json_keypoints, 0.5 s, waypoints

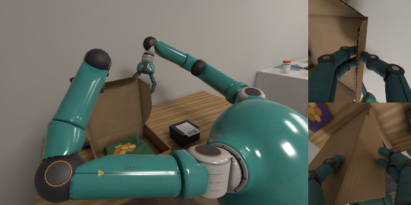R 549 -43 1078, -1 44 -90, -82 -51 -24, 65, tips 0 -41 146, 12 41 147, -12 40 147. L 592 181 1171, 78 -37 -50, 45 -21 87, 0, tips 0 9 144, 12 -6 146, -12 -6 146. Base. Camera -27 561 1362, 59 -71 -39, -79 -61 -9
{"right": {"points": [549.8, -95.2, 1186.4, 583.7, -21.0, 1088.7, 513.8, -64.6, 1068.2], "thumb": [0.0, -41.5, 145.6], "index": [11.5, 40.8, 146.6], "middle": [-11.5, 40.2, 146.8]}, "left": {"points": [497.9, 225.4, 1231.2, 596.6, 179.2, 1179.9, 587.5, 183.4, 1162.6], "thumb": [0.0, 8.7, 144.2], "index": [11.5, -5.9, 145.8], "middle": [-11.5, -6.1, 145.8]}, "base": [0.0, 0.0, 0.000]}

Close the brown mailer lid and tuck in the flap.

{"right": {"points": [549.8, -95.3, 1186.2, 583.6, -21.1, 1088.5, 513.7, -64.7, 1068.0], "thumb": [0.0, -41.7, 145.6], "index": [11.5, 40.4, 146.3], "middle": [-11.5, 40.6, 146.9]}, "left": {"points": [499.1, 224.7, 1234.9, 597.8, 178.7, 1183.1, 587.1, 183.8, 1163.4], "thumb": [0.0, 12.0, 144.6], "index": [11.5, -9.1, 146.1], "middle": [-11.5, -9.1, 146.0]}, "base": [0.0, -0.1, 0.000]}
